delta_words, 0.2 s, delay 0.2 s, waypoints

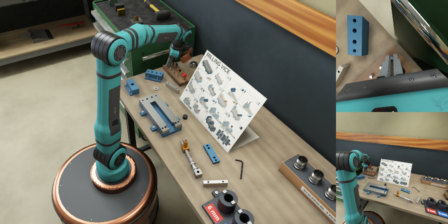R 12 981 1422, -34 94 0, 2 0 100, 9. Camera 1842, 1 70 72, 100 -1 0

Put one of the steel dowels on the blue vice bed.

R up 50 near 20 ccw 1 close 8
